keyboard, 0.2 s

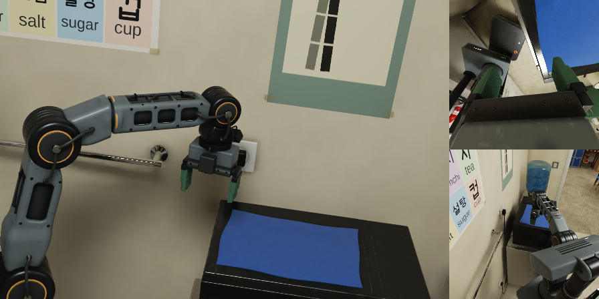R 37 644 1285, -2 100 0, 95 2 -30, 94. Camera 1874, 4 39 92, 99 -11 0

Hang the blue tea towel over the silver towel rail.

> d39 f18 s8 q4
